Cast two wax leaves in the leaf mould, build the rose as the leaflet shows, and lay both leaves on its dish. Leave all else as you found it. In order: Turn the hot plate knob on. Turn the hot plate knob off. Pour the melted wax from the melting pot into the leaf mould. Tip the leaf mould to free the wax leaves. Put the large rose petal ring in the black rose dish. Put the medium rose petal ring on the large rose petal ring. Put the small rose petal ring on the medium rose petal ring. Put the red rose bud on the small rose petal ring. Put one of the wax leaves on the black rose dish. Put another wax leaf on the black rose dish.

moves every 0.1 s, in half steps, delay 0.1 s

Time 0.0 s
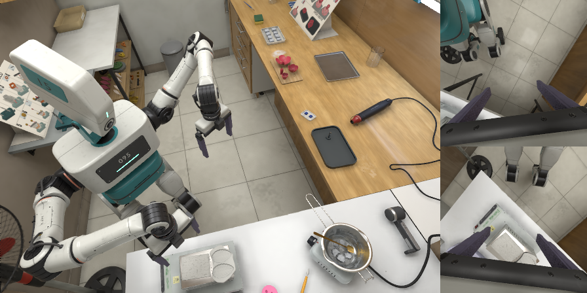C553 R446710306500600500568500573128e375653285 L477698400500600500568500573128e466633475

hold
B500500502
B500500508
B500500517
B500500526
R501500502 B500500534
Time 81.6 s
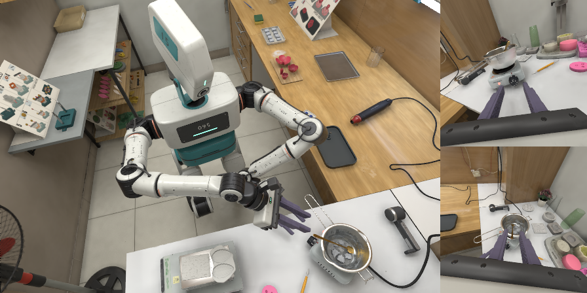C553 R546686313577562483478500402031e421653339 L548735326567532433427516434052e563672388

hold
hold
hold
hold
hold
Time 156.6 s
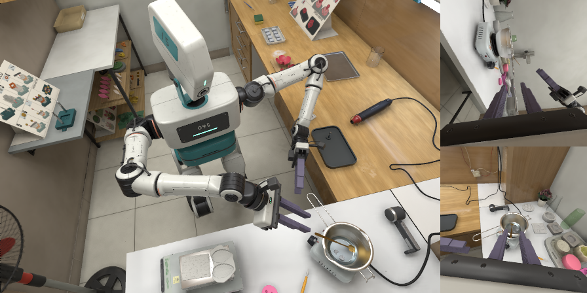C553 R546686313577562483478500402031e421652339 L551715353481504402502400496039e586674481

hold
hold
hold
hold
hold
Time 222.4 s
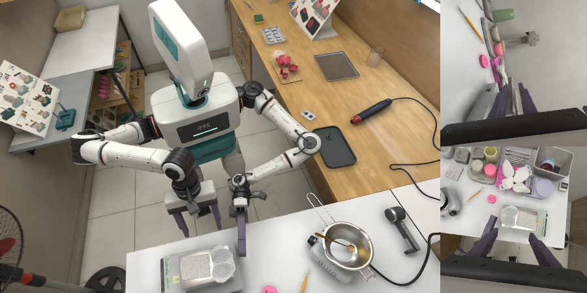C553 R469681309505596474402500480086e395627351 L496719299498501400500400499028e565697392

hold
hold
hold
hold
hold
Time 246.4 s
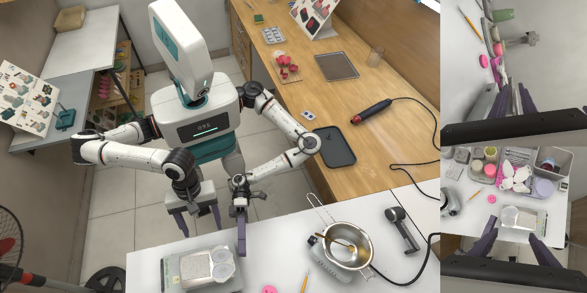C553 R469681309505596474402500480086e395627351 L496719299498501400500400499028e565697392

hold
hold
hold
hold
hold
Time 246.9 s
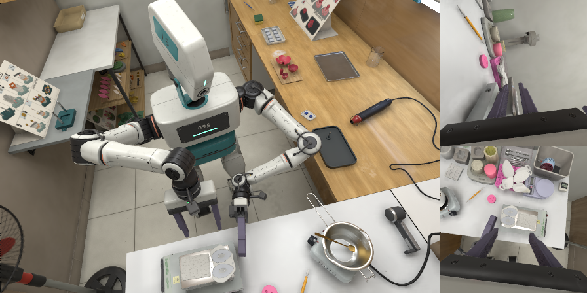C553 R469681309505596474402500480086e395627351 L496719299498501400500400499028e565697392

hold
hold
hold
hold
hold
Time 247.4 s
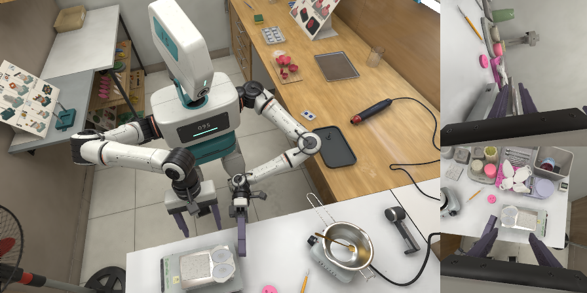C553 R469681309505596474402500480086e395627351 L496719299498501400500400499028e565697392

hold
hold
hold
hold
hold
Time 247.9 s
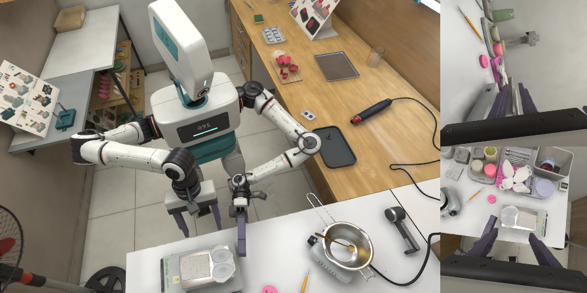C553 R469681309505596474402500480086e395627351 L496719299498501400500400499028e565697392

hold
hold
hold
hold
hold
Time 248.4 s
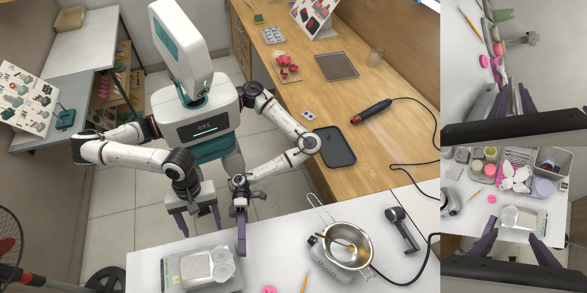C553 R469681309505596474402500480086e395627351 L496719299498501400500400499028e565697392

hold
hold
hold
hold
hold
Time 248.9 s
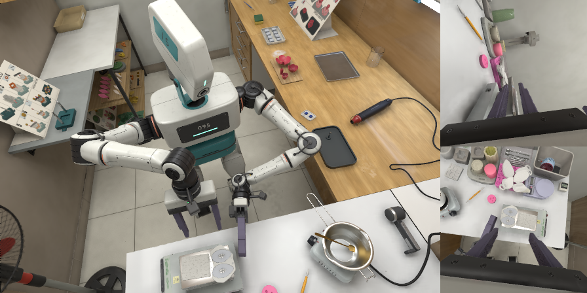C553 R469681309505596474402500480086e395627351 L496719299498501400500400499028e565697392

hold
hold
hold
hold
hold
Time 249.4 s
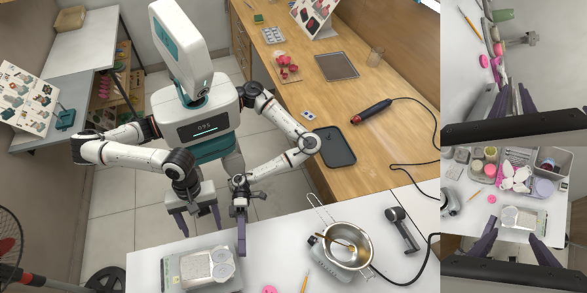C553 R469681309505596474402500480086e395627351 L496719299498501400500400499028e565697392

hold
hold
hold
hold
hold
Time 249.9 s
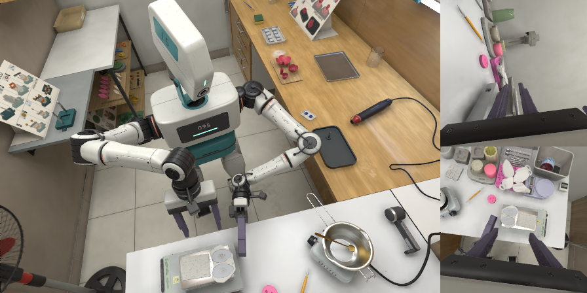C553 R469681309505596474402500480086e395627351 L496719299498501400500400499028e565697392

hold
hold
hold
hold
hold
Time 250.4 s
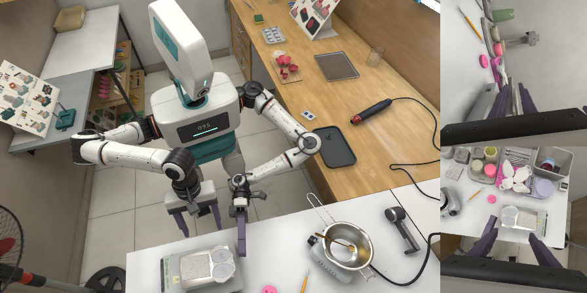C553 R469681309505596474402500480086e395627351 L496719299498501400500400499028e565697392

hold
hold
hold
hold
hold
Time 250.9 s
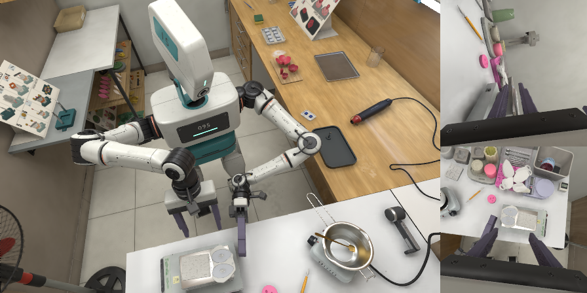C553 R469681309505596474402500480086e395627351 L496719299498501400500400499028e565697392

hold
hold
hold
hold
hold
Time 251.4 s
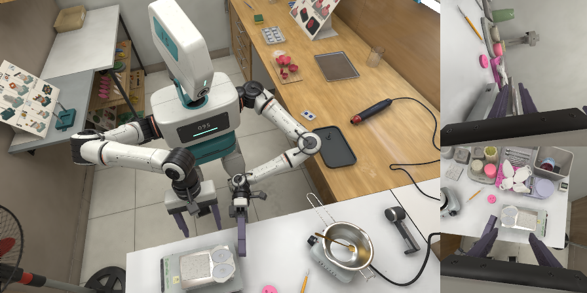C553 R469681309505596474402500480086e395627351 L496719299498501400500400499028e565697392

hold
hold
hold
hold
hold
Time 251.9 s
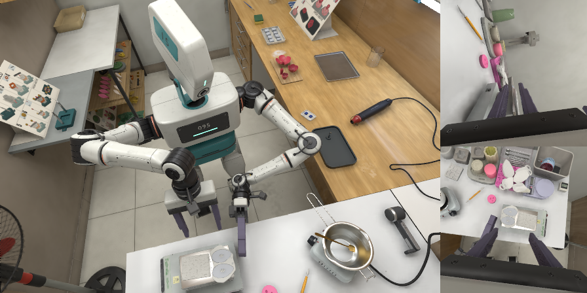C553 R469681309505596474402500480086e395627351 L496719299498501400500400499028e565697392

hold
hold
hold
hold
hold
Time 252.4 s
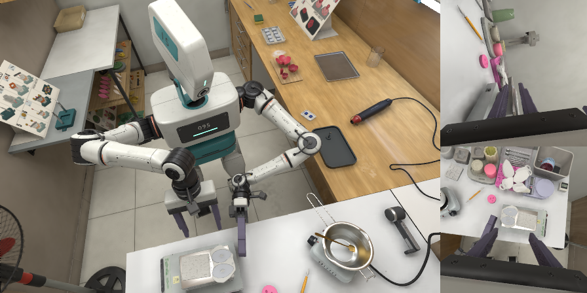C553 R469681309505596474402500480086e395627351 L496719299498501400500400499028e565697392

hold
hold
hold
hold
hold
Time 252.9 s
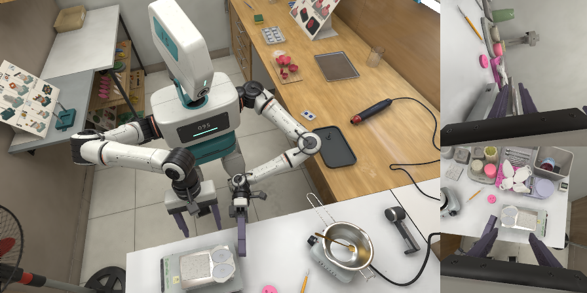C553 R469681309505596474402500480086e395627351 L496719299498501400500400499028e565697392

hold
hold
hold
hold
hold
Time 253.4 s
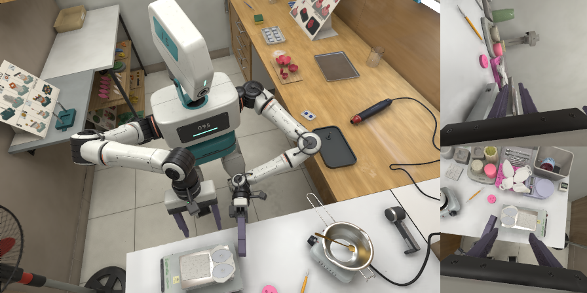C553 R469681309505596474402500480086e395627351 L496719299498501400500400499028e565697392

hold
hold
hold
hold
hold
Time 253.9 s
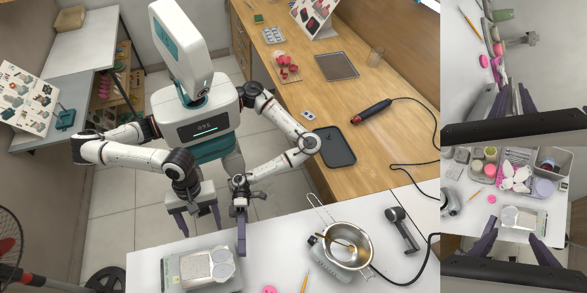C553 R469681309505596474402500480086e395627351 L496719299498501400500400499028e565697392

hold
hold
hold
hold
hold
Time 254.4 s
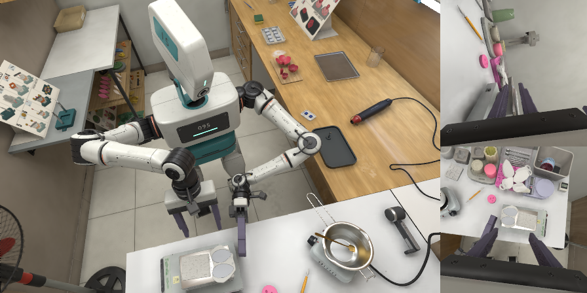C553 R469681309505596474402500480086e395627351 L496719299498501400500400499028e565697392

hold
hold
hold
hold
hold
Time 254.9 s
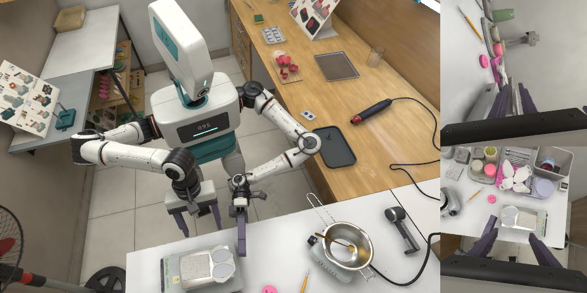C553 R469681309505596474402500480086e395627351 L496719299498501400500400499028e565697392

hold
hold
hold
hold
hold
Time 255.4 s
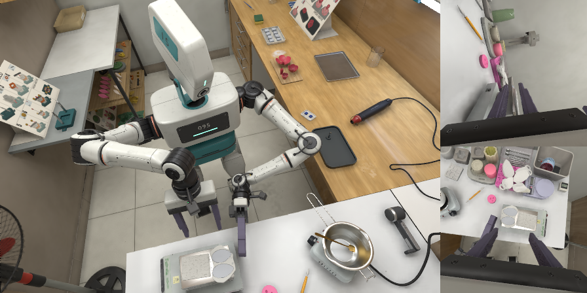C553 R469681309505596474402500480086e395627351 L496719299498501400500400499028e565697392

hold
hold
hold
hold
hold
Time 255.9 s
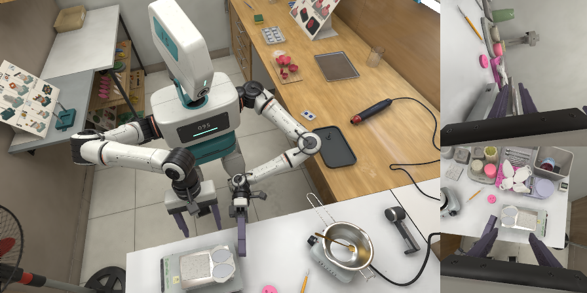C553 R469681309505596474402500480086e395627351 L496719299498501400500400499028e565697392

hold
hold
hold
hold
hold
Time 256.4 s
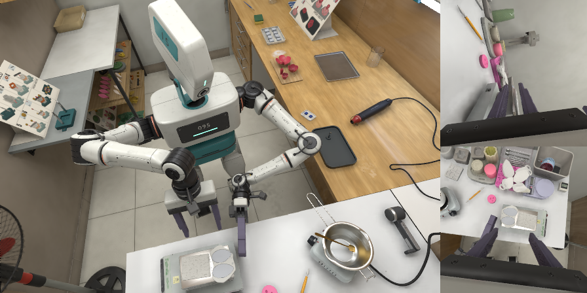C553 R469681309505596474402500480086e395627351 L496719299498501400500400499028e565697392

hold
hold
hold
hold
hold
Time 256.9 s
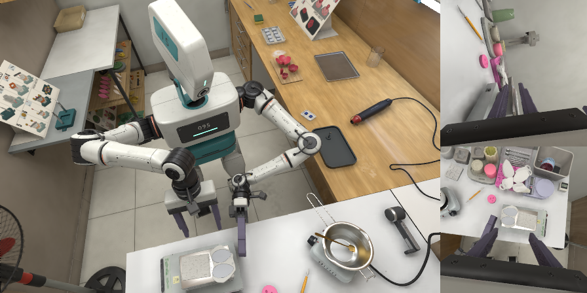C553 R469681309505596474402500480086e395627351 L496719299498501400500400499028e565697392

hold
hold
hold
hold
hold
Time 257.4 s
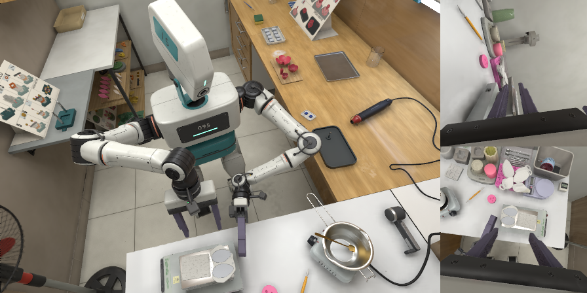C553 R469681309505596474402500480086e395627351 L496719299498501400500400499028e565697392

hold
hold
hold
hold
hold
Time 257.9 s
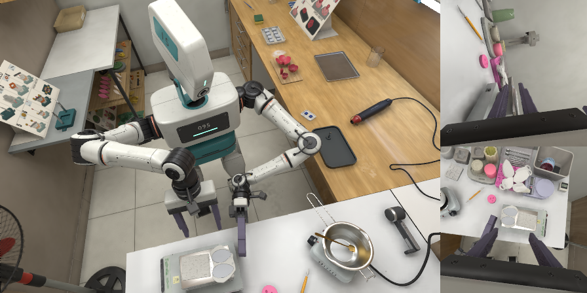C553 R469681309505596474402500480086e395627351 L496719299498501400500400499028e565697392

hold
hold
hold
hold
hold
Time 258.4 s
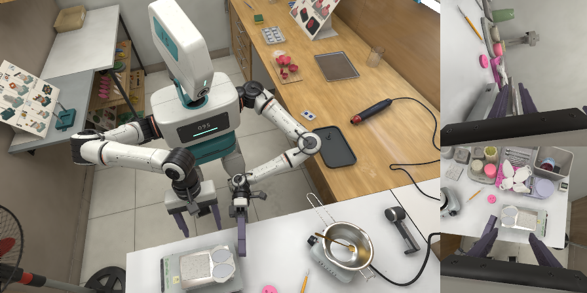C553 R469681309505596474402500480086e395627351 L496719299498501400500400499028e565697392

hold
hold
L492500491
L484500482497500499500
L478500474
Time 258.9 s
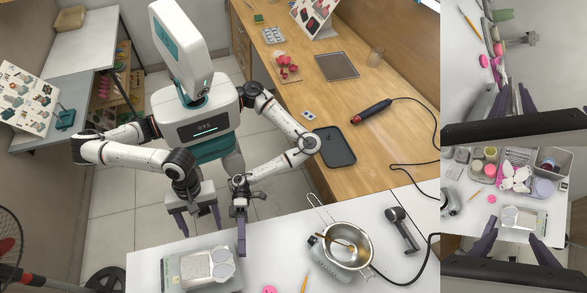C553 R469681309505596474402500480086e395627351 L495719299498501400500400499028e564697392

L477500472
L483502480
L491502489
L497500495
hold
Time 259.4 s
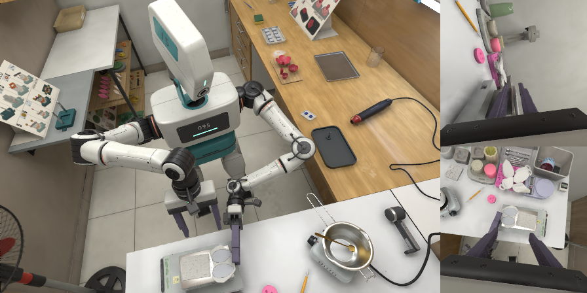C553 R469681309505596474402500480086e395627351 L490719293498500400500400500028e558698388

hold
L500500500500500500472
hold
hold
hold
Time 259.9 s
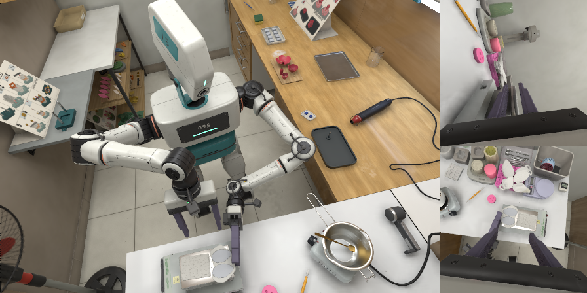C553 R469681309505596474402500480086e395627351 L490719293498500400500400500020e558698388

hold
hold
hold
Le502526511
Le502560525
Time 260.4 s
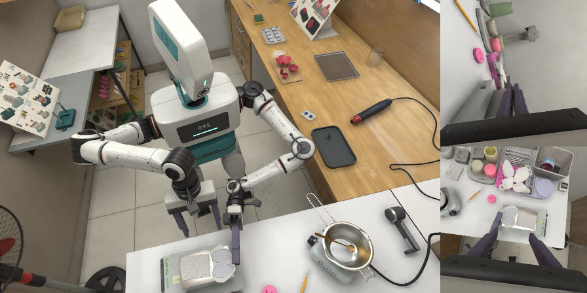C553 R469681309505596474402500480086e395627351 L490719293498500400500400500006e558698388

Le499572532
Le494572535
Le488572536
Le483572537
Le476570537
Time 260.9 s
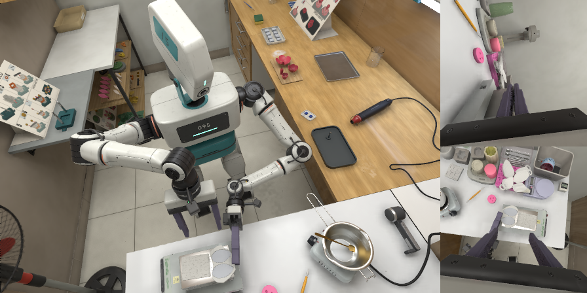C553 R469681309505596474402500480086e395627351 L490719293498500400500400500006e557719398

Le470568538
Le466564539
L500500500e460562538
Le453558538
Le448554538
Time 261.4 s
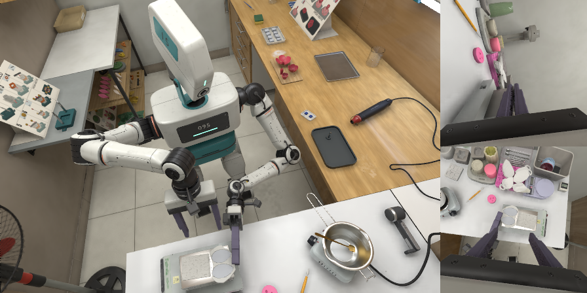C553 R469681309505596474402500480086e395627351 L490719292498500400500400500006e550733406

L501496502501498497500e465532523
L501490502502498492500e491506501
L498478501502500482500
L496470498506500472500
L494468499507500467500
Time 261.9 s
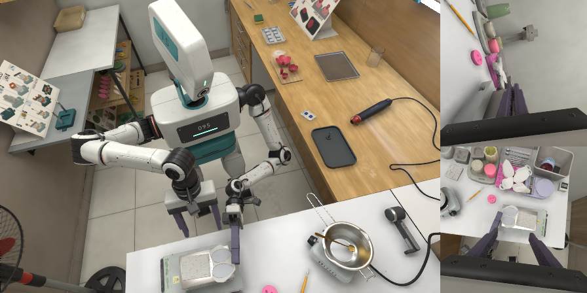C553 R469681309505596474402500480086e395627351 L490716293498502400489401498006e544737407

L494468499506500465500
L492470498506502465500
L487472499509504466500
L484476498509504466500
L483476496506504465500
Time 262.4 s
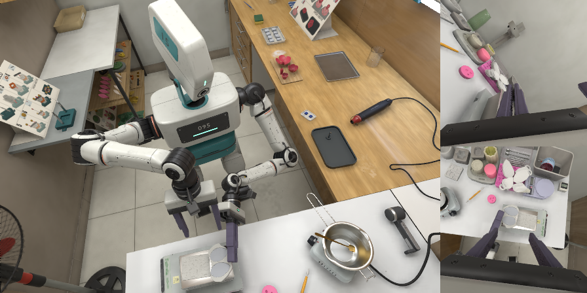C553 R469681309505596474402500480086e395627351 L488709292499509400460409493006e547729399

L482478495506504465500
L481478496506504465500
L480480499506504465500
L480482499506504465500
L476484496506506465500
